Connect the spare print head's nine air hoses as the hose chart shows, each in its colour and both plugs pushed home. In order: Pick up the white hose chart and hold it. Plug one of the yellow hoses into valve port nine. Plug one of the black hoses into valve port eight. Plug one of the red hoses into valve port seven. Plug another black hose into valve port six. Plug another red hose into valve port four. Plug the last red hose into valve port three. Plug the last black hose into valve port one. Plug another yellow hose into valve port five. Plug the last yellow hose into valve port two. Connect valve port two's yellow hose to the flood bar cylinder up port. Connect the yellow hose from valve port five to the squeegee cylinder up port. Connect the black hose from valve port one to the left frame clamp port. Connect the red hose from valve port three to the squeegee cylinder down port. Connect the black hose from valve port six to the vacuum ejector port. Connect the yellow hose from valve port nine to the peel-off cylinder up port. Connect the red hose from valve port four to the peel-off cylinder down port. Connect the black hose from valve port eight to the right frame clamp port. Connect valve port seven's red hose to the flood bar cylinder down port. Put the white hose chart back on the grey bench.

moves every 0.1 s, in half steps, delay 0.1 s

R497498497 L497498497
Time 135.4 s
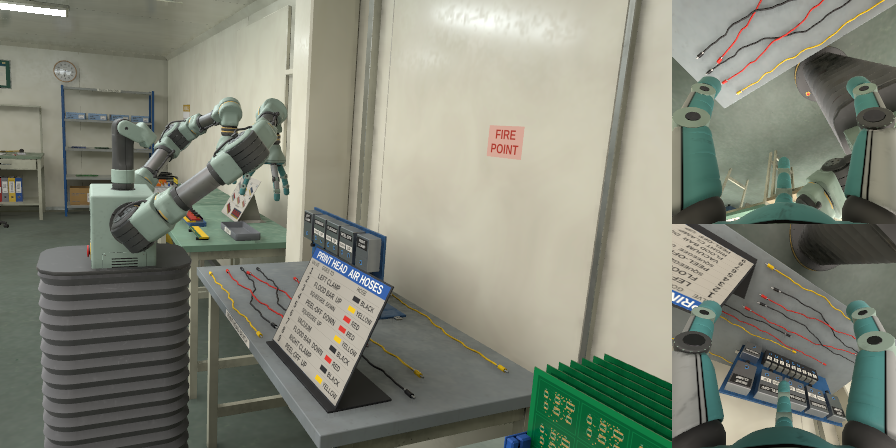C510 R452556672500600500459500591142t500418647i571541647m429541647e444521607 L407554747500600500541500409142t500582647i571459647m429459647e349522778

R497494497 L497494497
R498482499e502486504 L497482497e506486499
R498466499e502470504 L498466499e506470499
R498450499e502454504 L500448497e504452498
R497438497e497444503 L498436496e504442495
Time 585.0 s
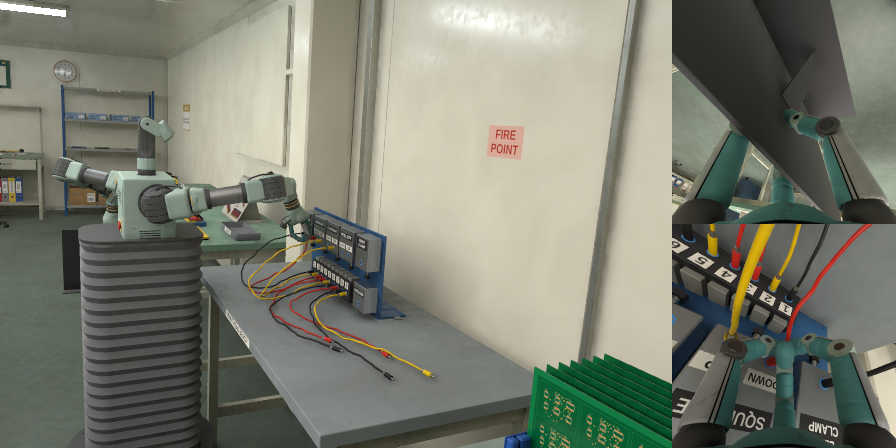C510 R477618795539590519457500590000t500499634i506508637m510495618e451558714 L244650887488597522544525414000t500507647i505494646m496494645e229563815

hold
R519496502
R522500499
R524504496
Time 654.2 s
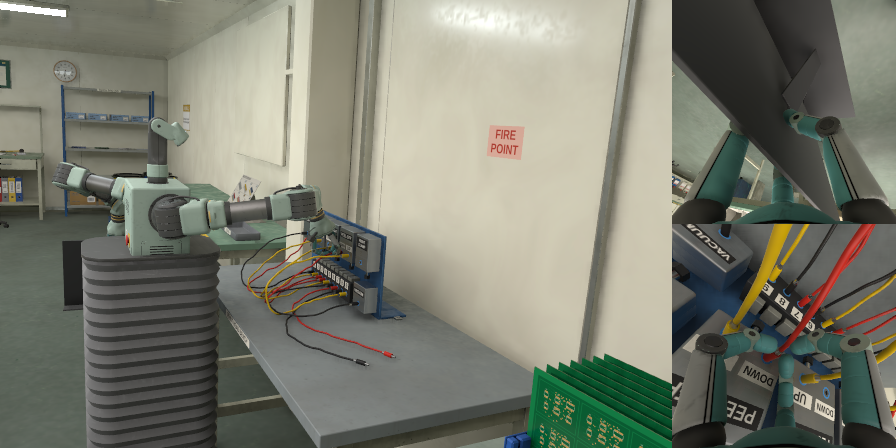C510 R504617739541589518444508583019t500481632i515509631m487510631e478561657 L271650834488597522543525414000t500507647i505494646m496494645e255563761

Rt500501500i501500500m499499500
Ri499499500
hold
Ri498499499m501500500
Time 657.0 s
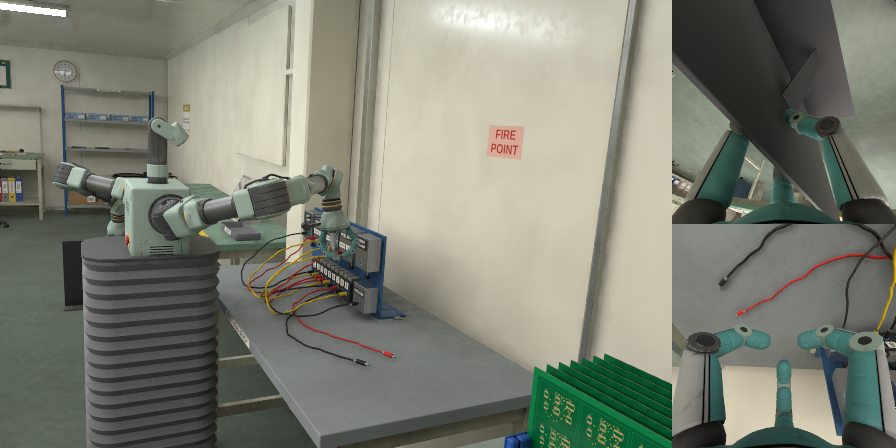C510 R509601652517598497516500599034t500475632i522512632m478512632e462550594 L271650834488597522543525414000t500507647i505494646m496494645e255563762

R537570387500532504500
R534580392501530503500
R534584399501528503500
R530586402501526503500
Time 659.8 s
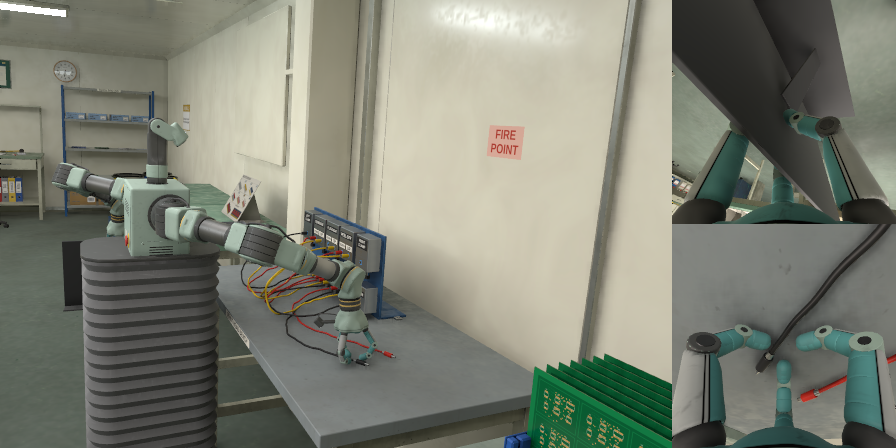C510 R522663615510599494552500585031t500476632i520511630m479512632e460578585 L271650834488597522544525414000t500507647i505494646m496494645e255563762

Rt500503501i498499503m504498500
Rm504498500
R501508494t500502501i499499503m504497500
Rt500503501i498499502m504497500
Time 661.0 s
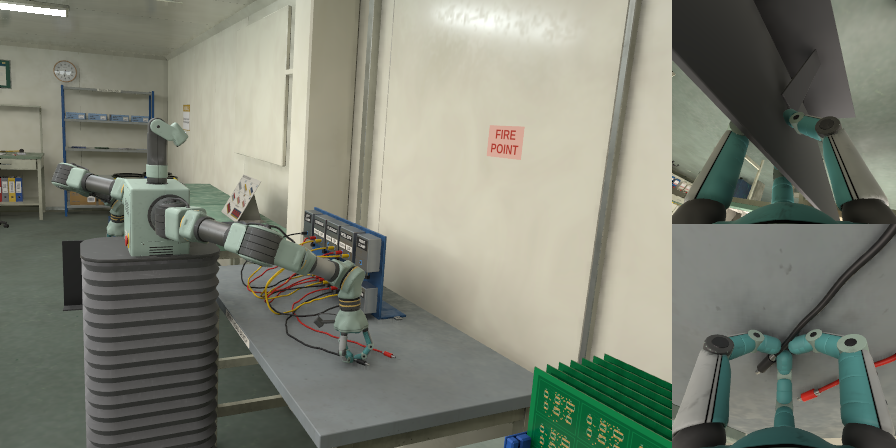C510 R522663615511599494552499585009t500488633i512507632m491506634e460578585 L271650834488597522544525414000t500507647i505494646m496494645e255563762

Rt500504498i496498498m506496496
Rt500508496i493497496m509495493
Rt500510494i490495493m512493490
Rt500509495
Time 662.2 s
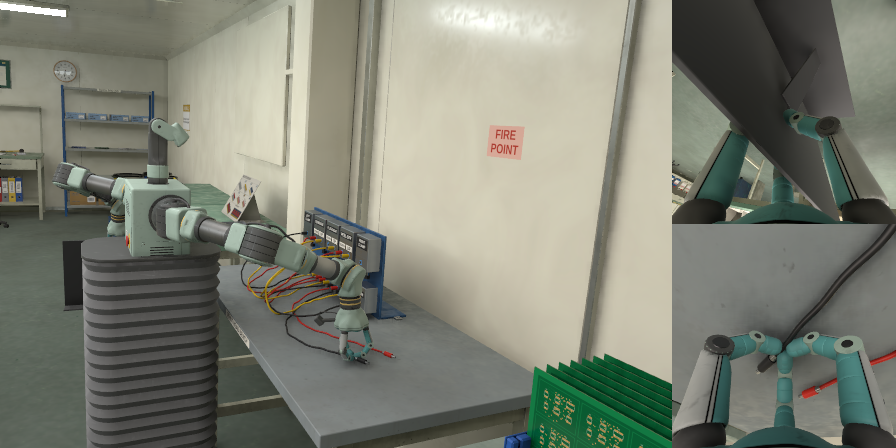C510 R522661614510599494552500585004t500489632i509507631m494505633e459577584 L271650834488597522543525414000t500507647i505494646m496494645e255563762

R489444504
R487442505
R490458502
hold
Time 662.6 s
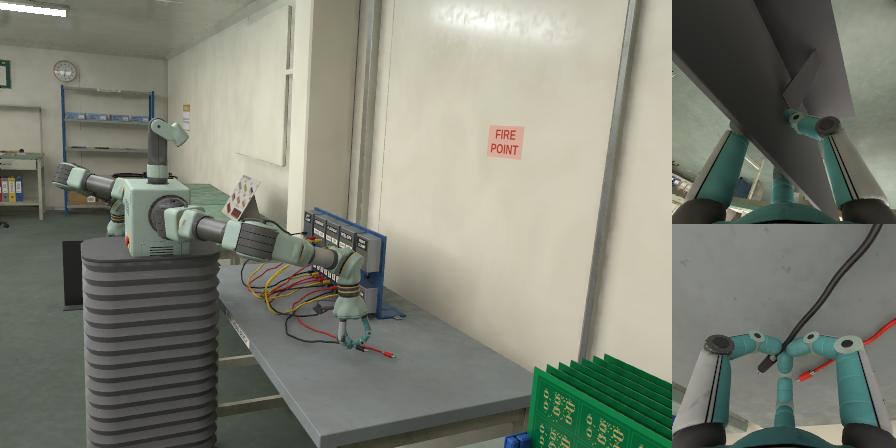C510 R521652615511599494552500585005t500488632i509507631m494505633e458574582 L271650834488597522543525414000t500507647i505494646m496494645e255563762

hold
R499498497
hold
hold
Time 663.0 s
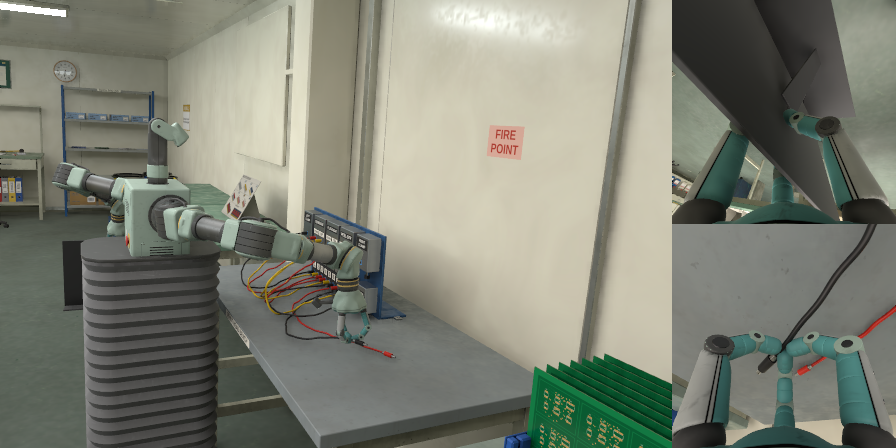C510 R520649615511599494552500585005t500488632i509507631m494505633e457573582 L271650834488597522543525414000t500507647i505494646m496494645e255563762

R485488504500492500500
R468474512500484500500
R446458521500474500500
R432446528500466500500
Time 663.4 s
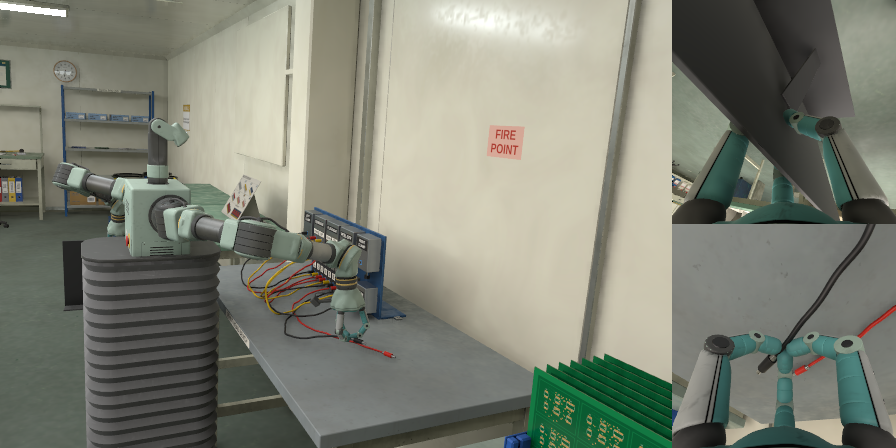C510 R518648616511599494549500587005t500488632i509507631m494505633e456573580 L271650834488597522543525414000t500507647i505494646m496494645e255563762

R420438534500460500500
R417434536502456501500t500505497i497497498m506495495
R415432540502456501500t500506497i496496497m507494494
R414432542502456501500t500507496i495496496m508494493
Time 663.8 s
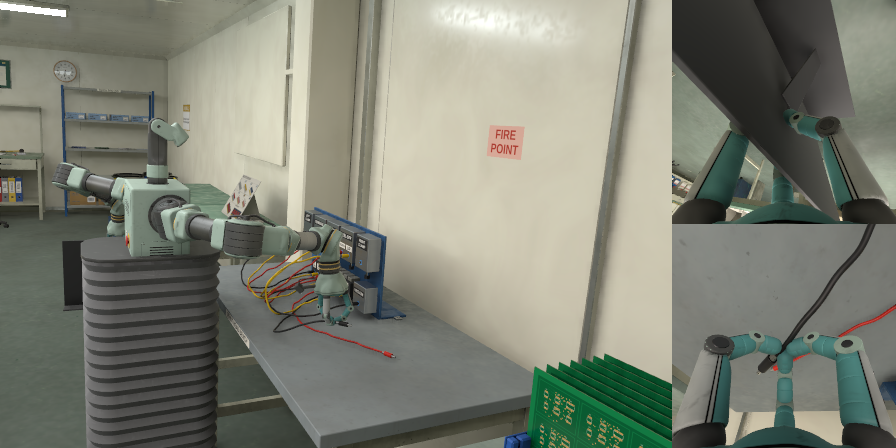C510 R505638622512599497528500596005t500488632i509507631m494505633e450571574 L271650834488597522544525414000t500507647i505494646m496494645e255563762

R418434548500456500500t500508495i494495495m509493492
R420436553499456502500i493494495m510493492
R426438560499456502500t500509495i493494494m511492491e507474508
R429438568499456502500i493494494e517462517
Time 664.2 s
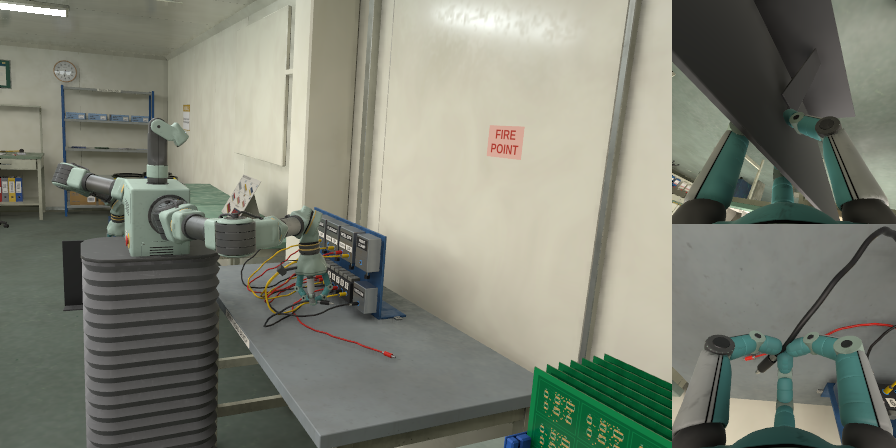C510 R491626631513599500502500600004t500489632i509507631m494505633e446569571 L271650834488597522543525414000t500507647i505494646m496494645e255563762

R434440575500454500500e528458530
R439442584500454500500t500508495i494495495m509493492
R449444595502456501500t500507496i495495496m508493493
R460448605501458503500t500504498i498497499m505495496
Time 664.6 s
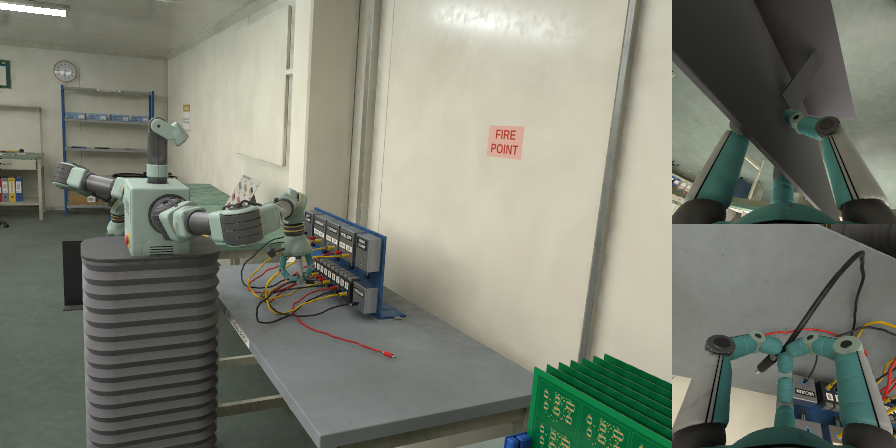C510 R478615646513599504472500596004t500489633i508507631m494505633e452561578 L271650834488597522543525414000t500507647i505494646m496494645e255563762

R481456612501462503500
R505464617502468501500t500505497
R533476614502478501500i498497498
R555486609502486501500
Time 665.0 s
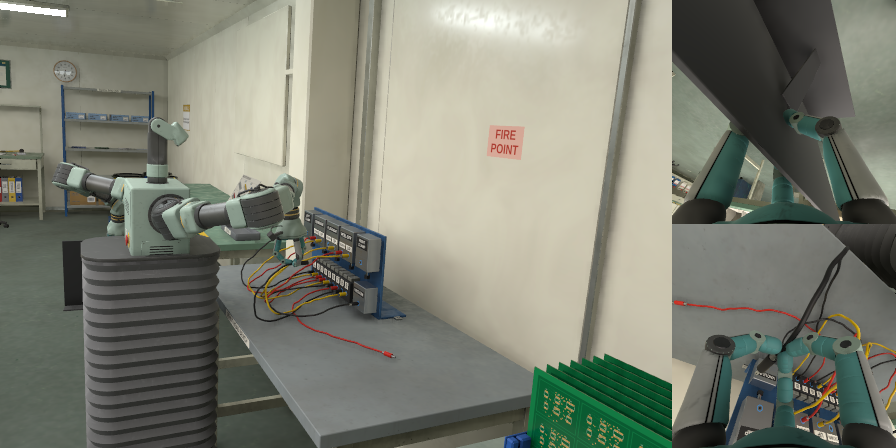C510 R475608664512599506454500589004t500488633i508507632m494505633e461554590 L271650834488597522543525414000t500507647i505494646m496494645e255563762

R574496603
R583502596501496498500t500506496i497496497m507494494
R585508588t500507496i496496497m508494494
R583512578i495495496m509493493
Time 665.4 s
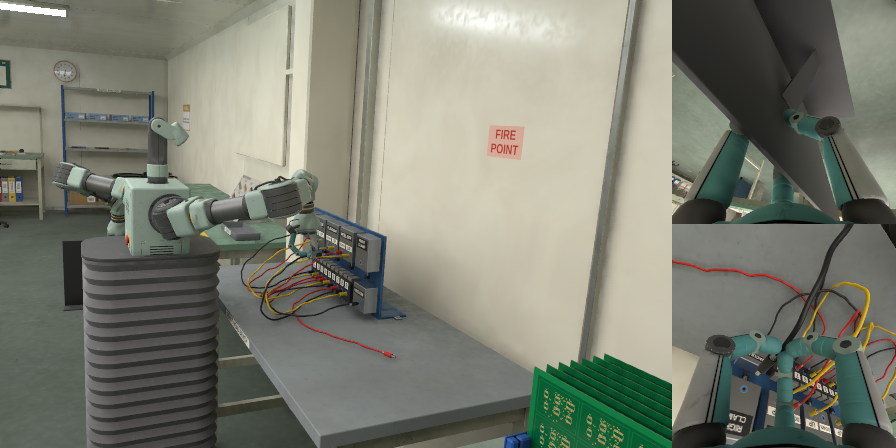C510 R486607683510599507448500586004t500489633i508507631m494505633e470551609 L271650834488597522543525414000t500507647i505494646m496494645e255563762

R574518563t500508495i494495495m510493492
R568524549t500509494i493494494m511492491
R561532535t500510494m511492490
R558536527i493494494
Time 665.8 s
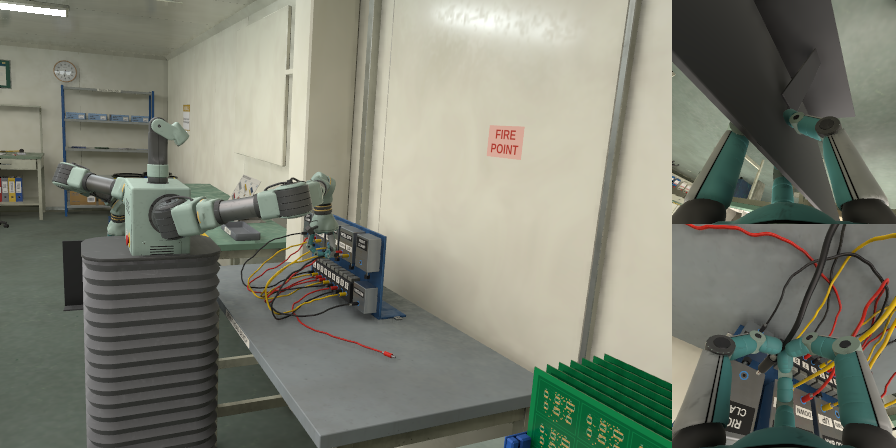C510 R500610695511599507448500585003t500489633i508506631m494505633e476554623 L271650834488597522543525414000t500507647i505494646m496494645e255563762

R552536522
R543532516t500508495i494495495m510492492
R527522508i495495496m509493493
R513510501t500505497i498497498m506495495
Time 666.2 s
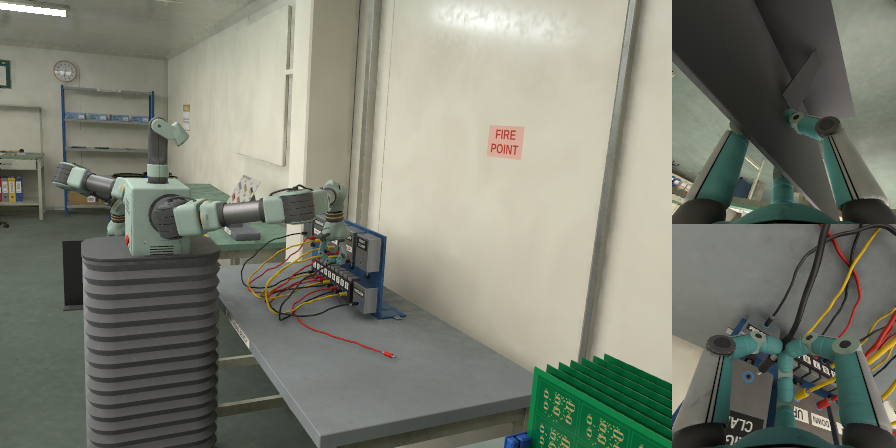C510 R509616700511599507448500585003t500489633i508506631m494505633e478559630 L271650834488597522543525414000t500507647i505494646m496494645e255563761

hold
hold
hold
hold
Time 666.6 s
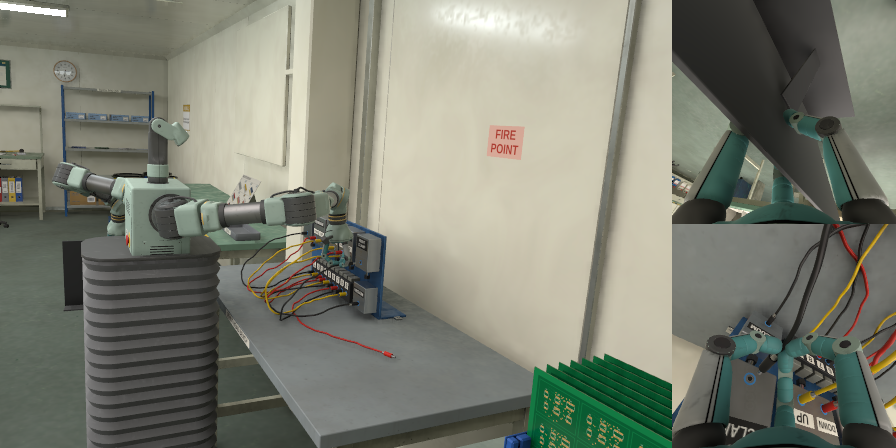C510 R510618701511599507448500585003t500489633i508506631m494505634e478560631 L271650834488597522543525414000t500507647i505494646m496494645e255563761

hold
R507496499499502502500
R512492499
R515490500498504504500
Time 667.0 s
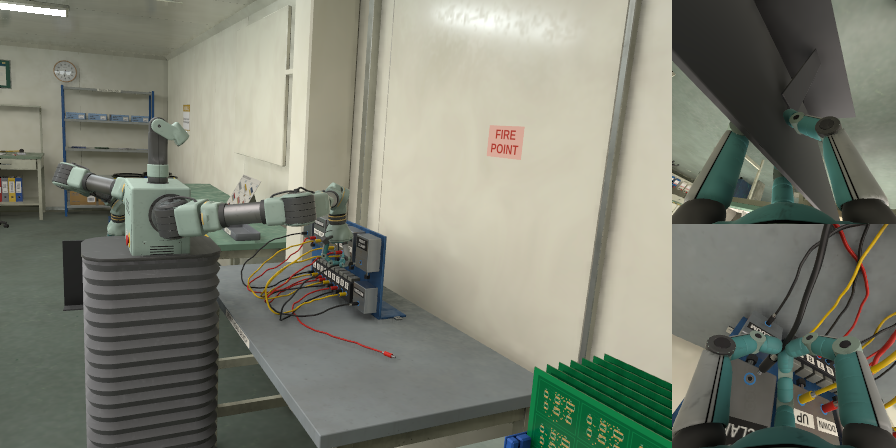C510 R511618701511599507448500586003t500489633i508506631m494505634e478560631 L271650834488597522543525414000t500507647i505494646m496494645e255563761

R517490501498504504500
R515494500
R513498501499502502500
R508502502
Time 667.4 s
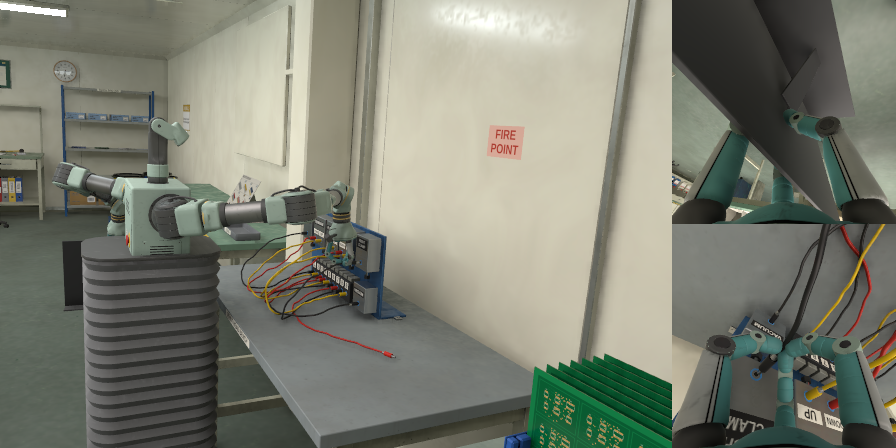C510 R514617702509599505450500587003t500489633i508506631m494505634e478560634 L271650834488597522543525414000t500507647i505494646m496494645e255563761

R508502502
R508502502
R510502502
R510500502
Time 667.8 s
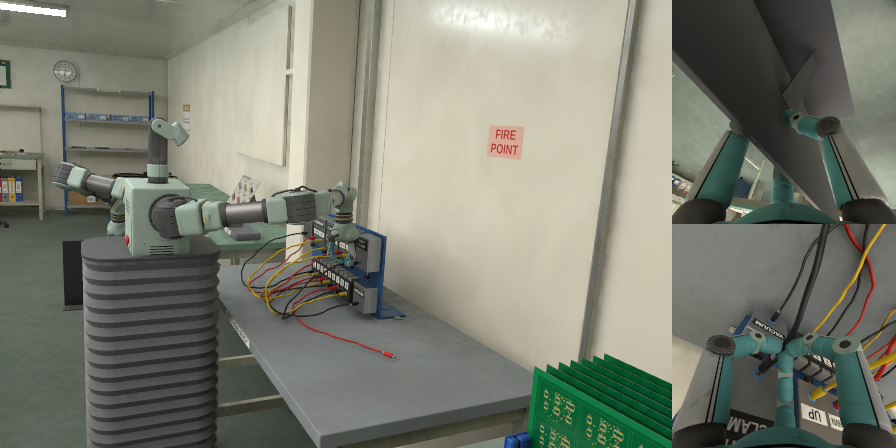C510 R515617703509599505450500587003t500489633i508506631m494505633e479560636 L271650834488597522543525414000t500507647i505494646m496494645e255563761

R510498502m506494495
R511496501t500507496i496496497m507494494
R513496501t500507495i495495496m508493493
Rt500508495i494495495m509492492
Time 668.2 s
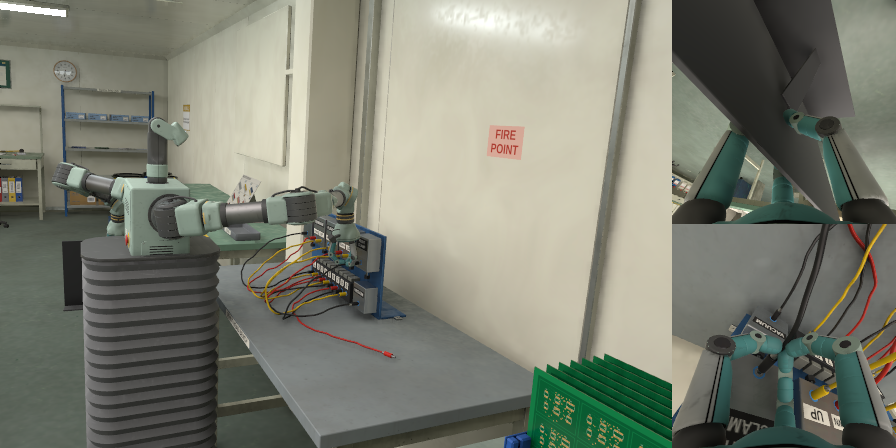C510 R516617703509600505450500587003t500489633i508507631m494505633e479561638 L271650834488597522544525414000t500507647i505494646m496494645e255563762

Rt500509494i493494494m510492491
Rt500510493m511491490
hold
hold
R508496497506500487500t500514490i487490488m517488484
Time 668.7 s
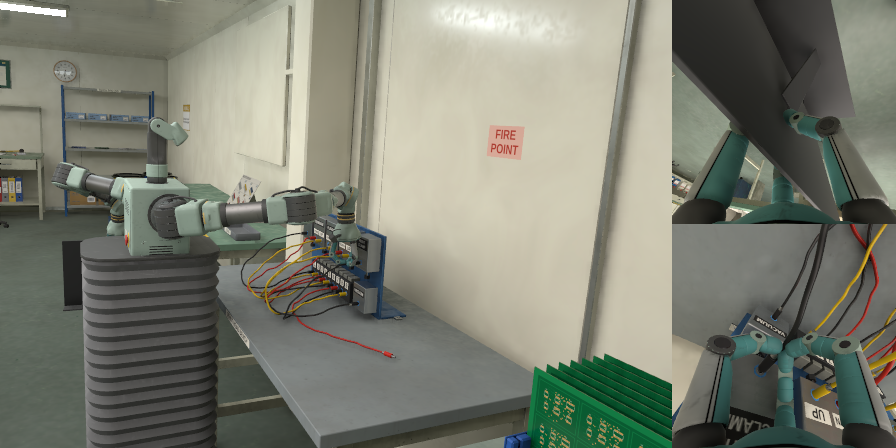C510 R517617704509600505450500587003t500489633i507506631m495505633e479561639 L271650834488597522543525414000t500507647i505494646m496494645e255563762

R508496497511500476500t500519485i482487481m522485476
R506496496515500467500i481487481
R508496497519500465500m522485476
R507496499519500465500t500519485
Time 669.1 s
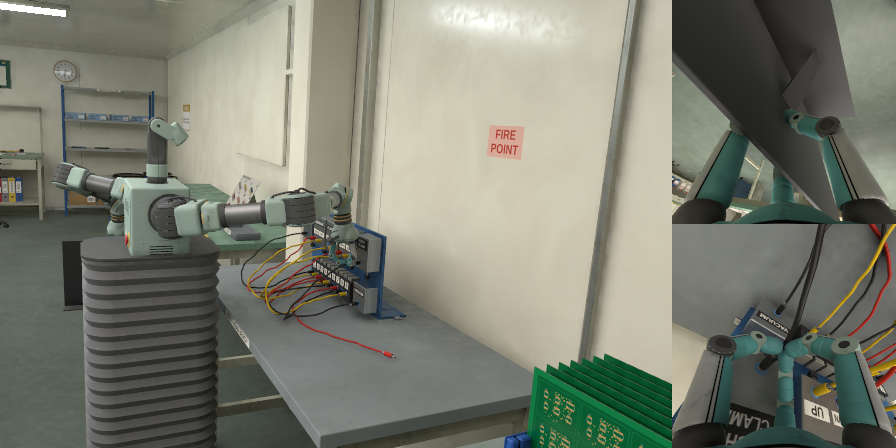C510 R517617704519598509450501587002t500490633i507506631m495505633e479562633 L271650834488597522543525414000t500507647i505494646m496494645e255563762

R509496500518500466500
R510496502512500475500
R513496501i481487481
R516494503
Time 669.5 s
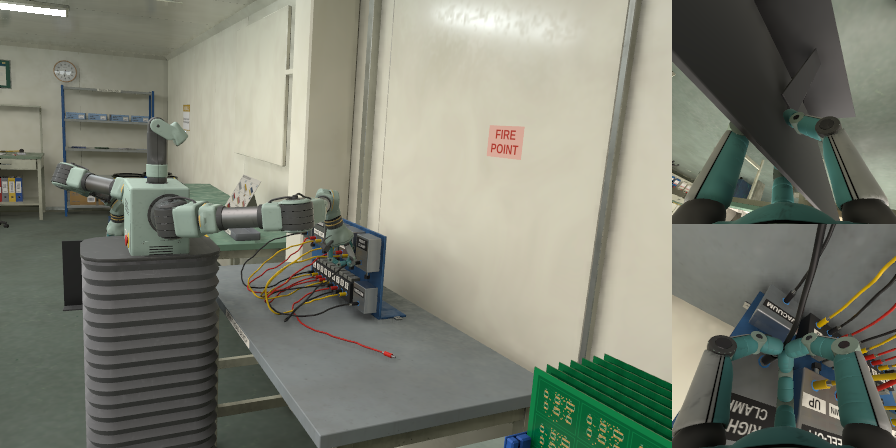C510 R518617704538591518450503587002t500490633i507506631m495505633e478565625 L271650834488597522544525414000t500507647i505494646m496494645e255563762

R519494502
R520494505
R522496504
hold
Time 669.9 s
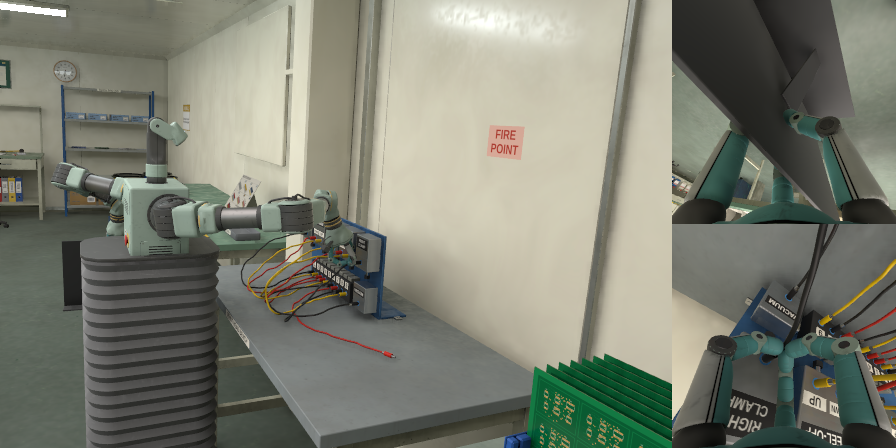C510 R519617704539590519450503587002t500490633i507506631m495505633e478565625 L271650834488597522544525414000t500507647i505494646m496494645e255563762

hold
hold
hold
R509498500
R503498497t500512489i487490487m514489484
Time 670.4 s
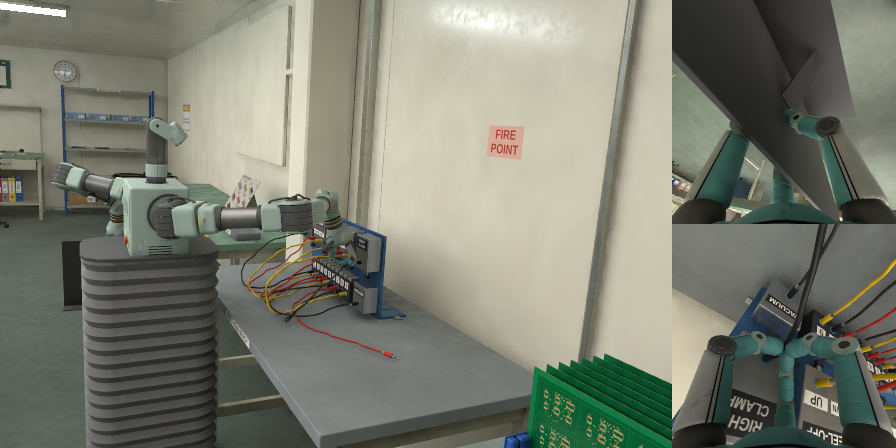C510 R519617704539590519450503587001t500490633i507506631m496505632e478565626 L271650834488597522544525414000t500507647i505494646m496494645e255563762

Rt500500496i500497497m500497495
R503498497t500491499i509503501m489504499
Rt500490500i511504502m486505500
Rt500491502i511506504m485506503
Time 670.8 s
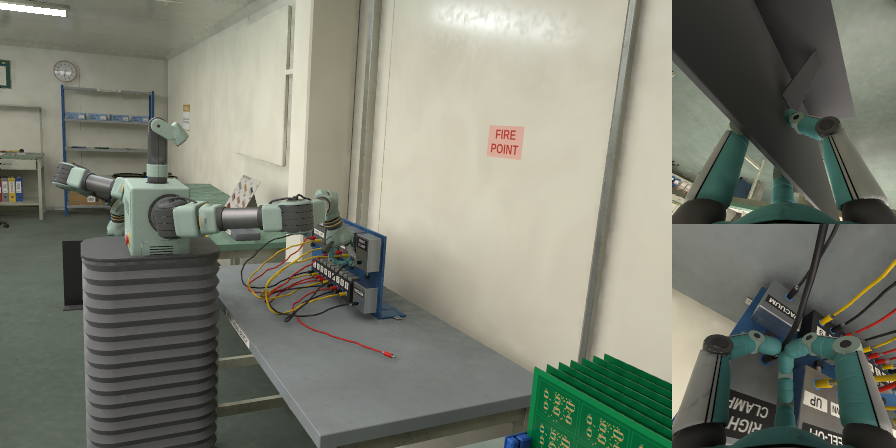C510 R519617705539590519450503587009t500485631i511507630m492506630e478565625 L271650834488597522544525414000t500507647i505494646m496494645e255563762

Rt500497501i506503502m492503502
Ri501501501m498501501
Rm501500500
hold
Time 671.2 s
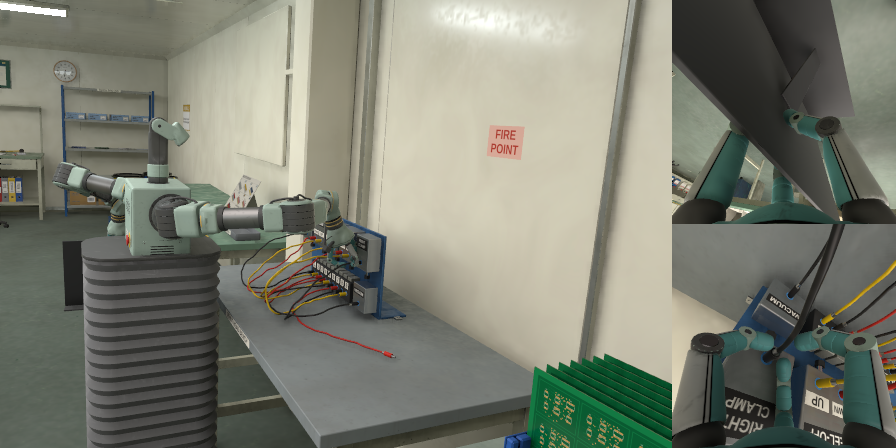C510 R519617705539590519450503587026t500479633i518511633m481510632e478565625 L271650834488597522543525414000t500507647i505494646m496494645e255563762

hold
hold
hold
R492480494e497484497
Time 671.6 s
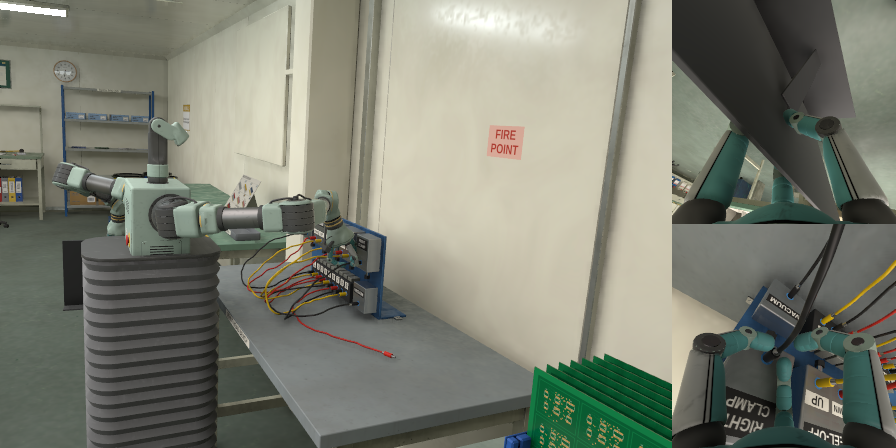C510 R519617704539590519451503587025t500480633i518510633m482510632e478565625 L271650834488597522543525414000t500507647i505494646m496494645e255563762

R482462487t500496500i504502500m496502500e493468490
R465444480500500504500t500495500
R449438472498502510500t500496500
R433432460497504516500
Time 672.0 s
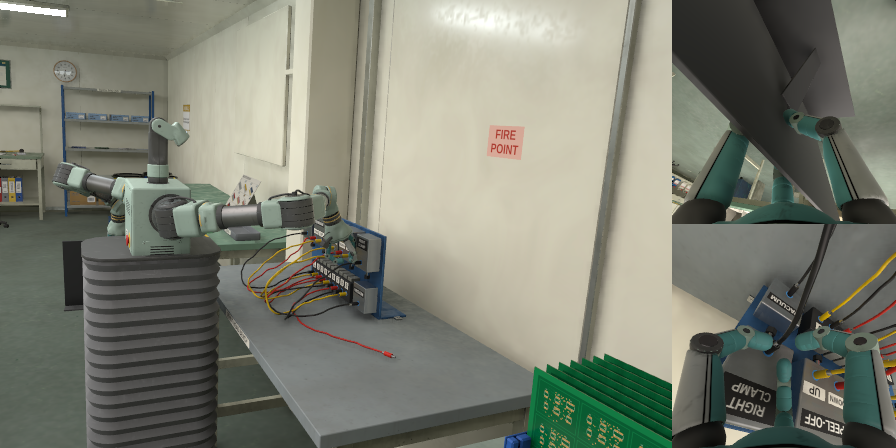C510 R517612703539590519451503587031t500476633i520512633m480512632e477561623 L271650834488597522543525414000t500507647i505494646m496494645e255563761

R425430448494506522500
R435438426494516522500
R456454409493528519500
R482476397495538515500
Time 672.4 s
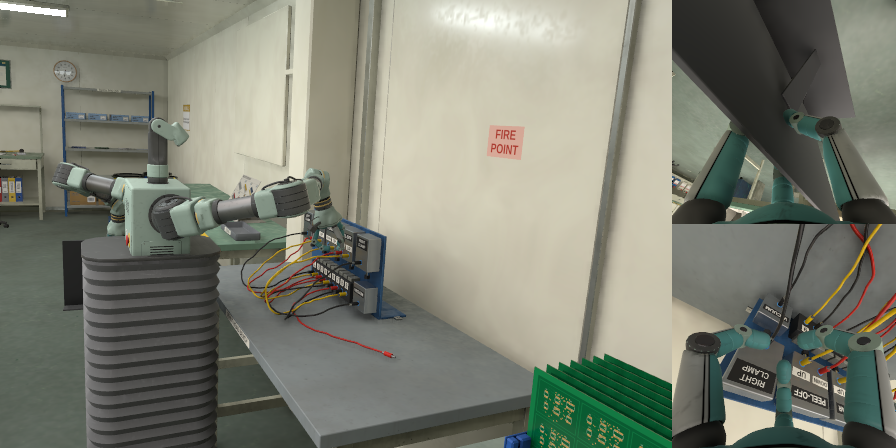C510 R505601695530594516454500589034t500475633i521512633m478512632e473551617 L271650834488597522543525414000t500507647i505494646m496494645e255563761

R501492397497544512500
R516510399498544510500
R523522403498544508500
R529534405498544508500
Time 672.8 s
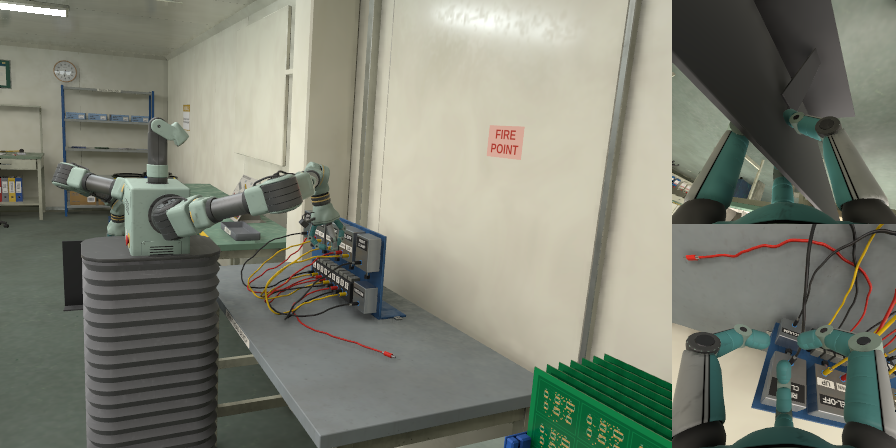C510 R503599678526596507476499597034t500475633i521512633m478512632e468548607 L271650834488597522543525414000t500507647i505494646m496494645e255563762

R532544407499546506500
R537556407499546506500
R540564408499546506500
R543566412501544507500
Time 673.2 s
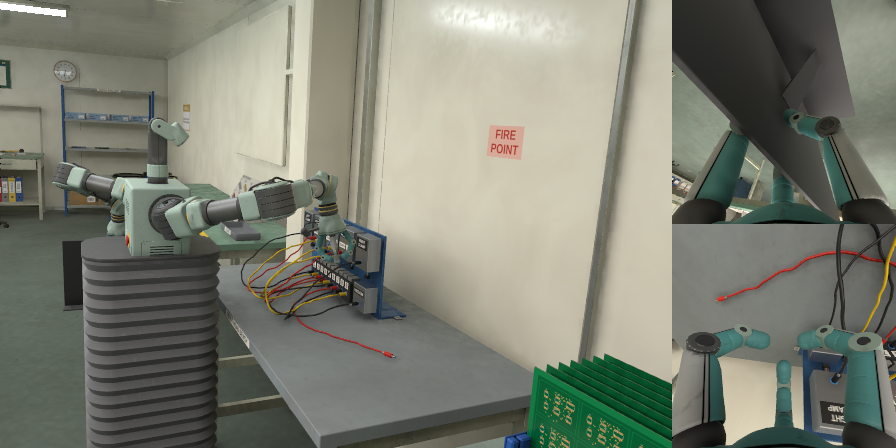C510 R510607661522598499507499600034t500475633i521512633m478512632e465553597 L271650834488597522543525414000t500507647i505494646m496494645e255563762

R548566414502544505500
R558562417502544505500
R567560421502544505500
R578554426502544505500
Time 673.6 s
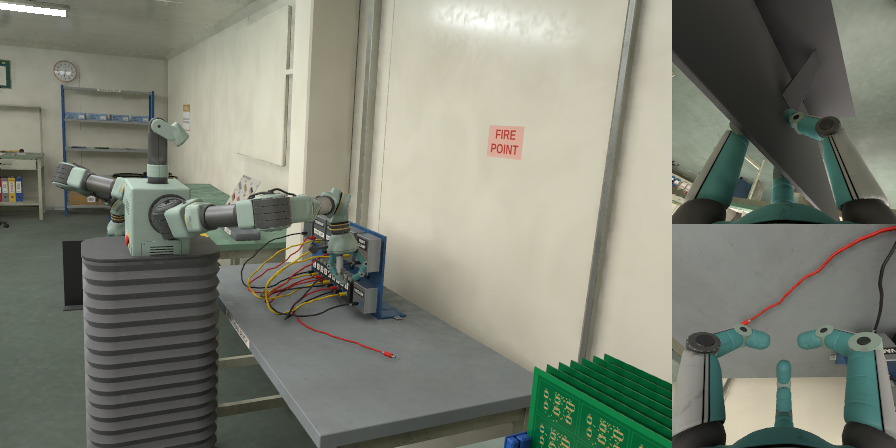C510 R517618648518598495529499596034t500475633i521512633m478512632e465558594 L271650834488597522543525414000t500507647i505494646m496494645e255563762

R587550432502544505500
R595544438503544503500
R594538444503540503500
R580530456502534501500
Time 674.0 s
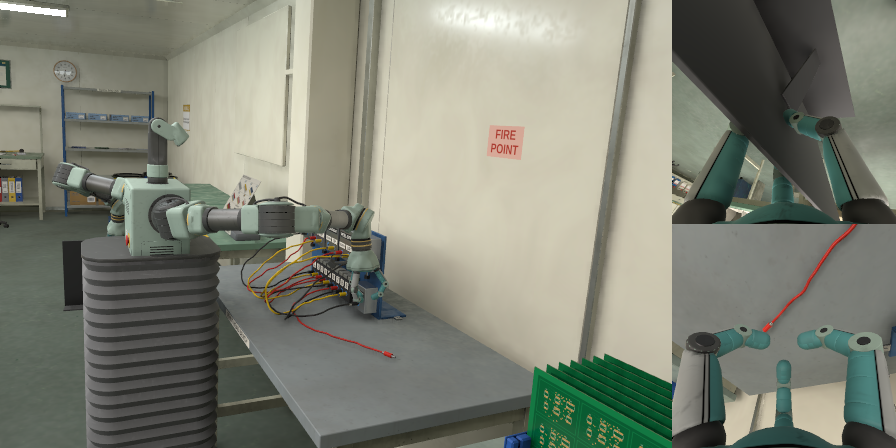C510 R531627636512599493554500584034t500475633i521512633m478512632e468563599 L271650834488597522543525414000t500507647i505494646m496494645e255563762

R562522467502526501500
R536512479
hold
hold
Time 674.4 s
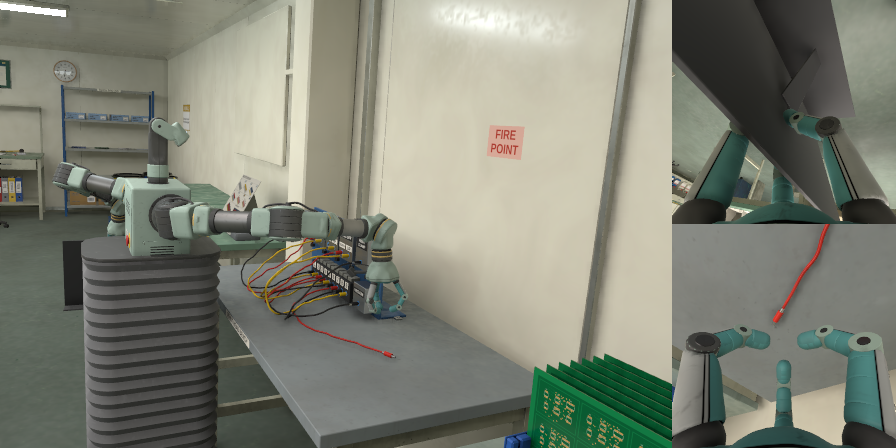C510 R543632630509599492567500574034t500475633i521512633m478512632e473567608 L271650834488597522543525414000t500507647i505494646m496494645e255563762

R500498496
hold
hold
hold
